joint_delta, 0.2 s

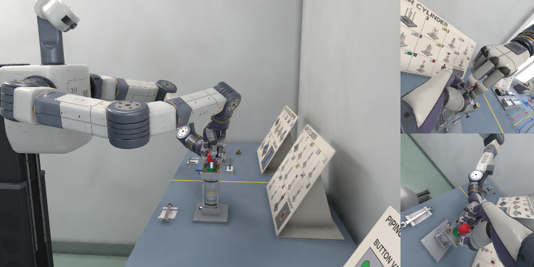R joints 82 21 -77 73 112 -77 -59, 560 3 211, 0 0 -100, -32 95 0, 35, tips 15 22 124, 24 72 126, 6 72 125, -10 40 66, -21 39 60. L joints 82 45 -112 106 126 16 33, 561 13 179, 0 -95 -30, -100 0 0, 2, tips 17 -35 124, 17 -58 125, 7 -45 62, -10 -43 56, -22 -42 51. Torso joints 710. Base. Camera 644 -1139 517, -10 97 -20, 99 10 -1

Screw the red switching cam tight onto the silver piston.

R500487504476509470453500t500499500m500501500r500500500l500500500 L503497497501505503497498t504473489i505527487m500500500r500500500l500500500 B500500500
